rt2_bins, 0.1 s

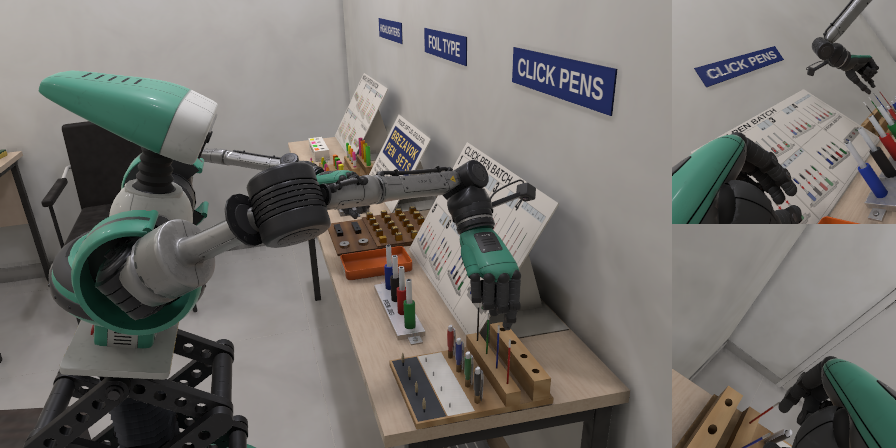R 636 -316 941, -1 -11 -99, 1 -99 11, 18, tips 15 24 124, 15 70 125, 6 44 74, -10 40 66, -21 39 59. L 503 195 939, 44 -52 -74, -56 48 -67, 8, tips 15 -35 125, 21 -58 125, 4 -59 126, -12 -59 122, -28 -61 110. Base. Camera 301 -1034 1446, 11 91 -40, 98 -16 -8

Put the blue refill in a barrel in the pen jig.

0 128 128 128 128 128 128 207 128 128 128 128 128 128 128 128 128 128 128 128 128 128 128 128 128 128 128 128 128 233 128 128 128 128 128 128 128 128 128 128 128 128 128 128 128 128 128 128
